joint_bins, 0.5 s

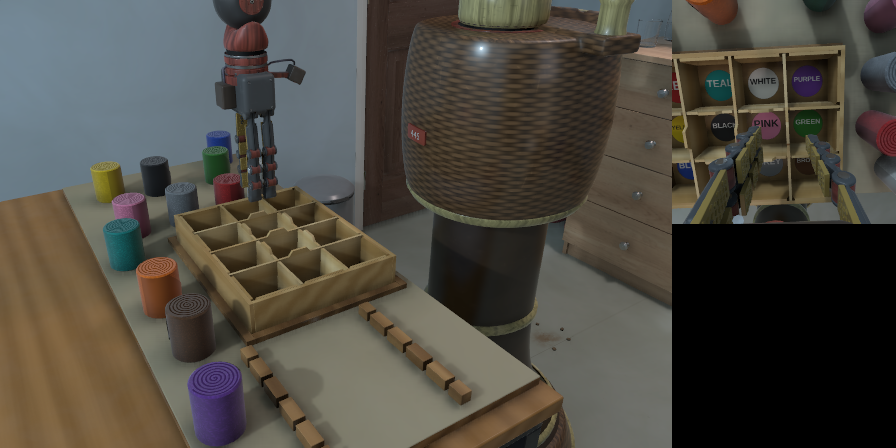R joints -4 18 53 86 1 22 -4, 528 33 897, 1 0 -100, 13 -99 0, 50. Torso joints 366. Base. Camera 757 877 1257, -36 -81 -45, -91 41 0

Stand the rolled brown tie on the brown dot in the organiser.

100 151 110 98 125 151 168 144 128 128 128 128
